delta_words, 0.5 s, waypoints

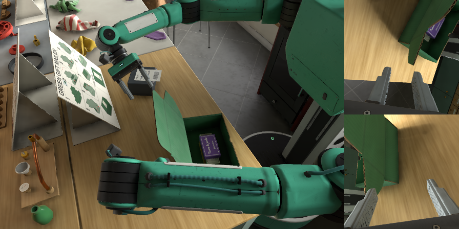R -133 607 622, 52 66 -55, -85 48 -23, 75. L -29 563 251, 33 87 37, 77 -48 42, 32. Base. Camera 798, -2 77 64, 100 3 0

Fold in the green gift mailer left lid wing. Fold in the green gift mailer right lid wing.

R right 4 up 3 near 3 tipaway 0 L right 4 up 1 near 3 tipaway 0 B460589413
